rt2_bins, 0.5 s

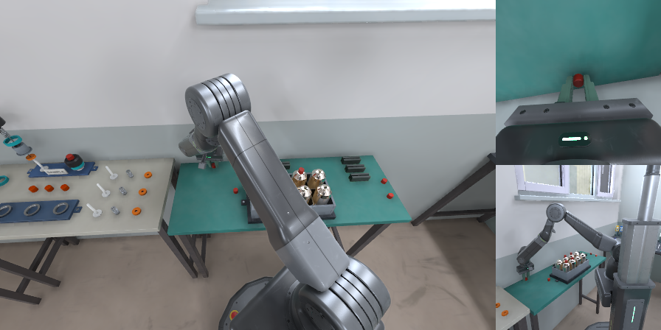R 181 646 16, 15 14 -98, -71 71 0, 19. Base. Camera -119 63 745, 43 50 -75, 76 -65 0

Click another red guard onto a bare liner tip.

0 130 119 148 128 128 128 255 128 128 128
